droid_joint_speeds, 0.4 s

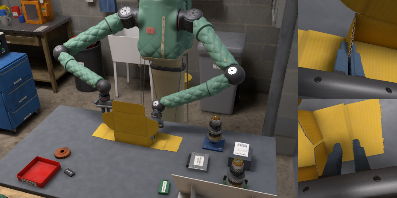R joints 61 50 -85 114 56 -75 68, 682 -188 933, 19 5 -98, 0 -100 -5, 20. L joints 67 41 -110 112 3 -68 104, 724 128 867, 76 -1 -65, -1 -100 0, 2. Torso joints 863. Base. Camera 2141 638 2032, -81 -29 -51, -32 95 -4

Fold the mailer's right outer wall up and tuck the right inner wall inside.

[-0.17, 0.35, 0.02, -0.05, -0.19, 0.62, -0.18, 0.81, -0.03, 0.05, 0.04, 0.00, -0.04, 0.12, 0.08, 1.00, 0.000, 0.000, 0.000, 0.000]
